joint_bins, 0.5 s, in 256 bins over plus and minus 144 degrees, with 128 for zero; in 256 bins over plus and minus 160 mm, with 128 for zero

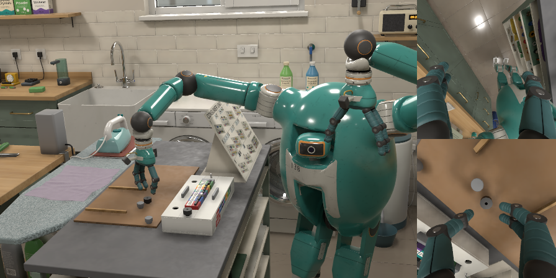R joints 95 83 -96 87 106 -74 117, 481 -428 956, 0 1 -100, -12 -99 -1, 45, tips 0 -32 146, 12 30 146, -12 31 146. L joints 118 81 -73 92 -63 113 -46, 409 305 1242, 0 0 -100, 0 -100 0, 126, tips 0 75 145, 12 -74 147, -12 -74 147. Torso joints 482. Base. Camera 1508 882 1647, -68 -67 -30, -69 72 -5

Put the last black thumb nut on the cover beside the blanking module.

126 127 128 127 128 130 128 72 128 132 128 128 123 128 128 125 128 128 128 128 128 128 128 128 255 128 128 128 128 128 128 128 128 128 128 128 128 128
